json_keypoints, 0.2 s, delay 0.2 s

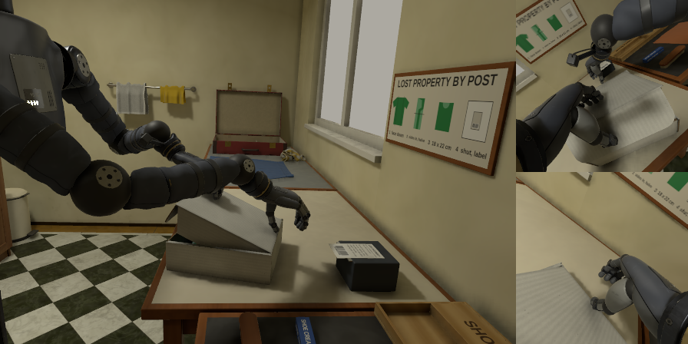R 686 78 101, 18 18 -97, 95 21 21, 44, tips 15 18 124, 21 77 125, 4 77 125, -13 78 122, -28 79 110. L 449 130 155, 19 -22 -96, -95 22 -23, 80, tips 15 2 124, 21 -94 126, 4 -93 126, -12 -94 121, -27 -92 108. Base. Camera 556 -754 442, 5 97 -23, 100 -4 5
{"right": {"points": [664.6, 56.7, 217.2, 655.2, 71.6, 94.2, 716.6, 85.0, 108.0], "thumb": [14.6, 17.7, 124.2], "index": [20.8, 77.0, 125.5], "middle": [3.9, 77.0, 125.0], "ring": [-12.5, 77.8, 121.8], "little": [-27.8, 79.5, 109.5]}, "left": {"points": [426.8, 155.9, 270.4, 401.7, 140.6, 143.7, 496.4, 118.7, 167.1], "thumb": [15.4, 1.7, 124.4], "index": [20.9, -93.6, 125.7], "middle": [4.2, -92.9, 125.6], "ring": [-12.3, -93.9, 121.3], "little": [-27.0, -91.9, 108.2]}, "base": [0.0, 0.0, 0.000]}

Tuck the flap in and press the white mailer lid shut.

{"right": {"points": [663.0, 57.7, 207.8, 646.2, 70.8, 83.2, 722.0, 87.1, 99.9], "thumb": [16.6, 2.8, 125.3], "index": [20.8, 77.2, 125.5], "middle": [3.9, 77.1, 125.4], "ring": [-12.6, 77.3, 121.8], "little": [-27.7, 79.3, 109.5]}, "left": {"points": [435.8, 154.0, 262.2, 421.1, 136.7, 136.8, 501.6, 118.0, 159.2], "thumb": [14.3, -2.3, 124.2], "index": [20.9, -93.8, 125.7], "middle": [4.3, -93.1, 125.6], "ring": [-12.2, -93.2, 122.0], "little": [-27.6, -94.5, 106.8]}, "base": [0.0, 0.0, 0.001]}
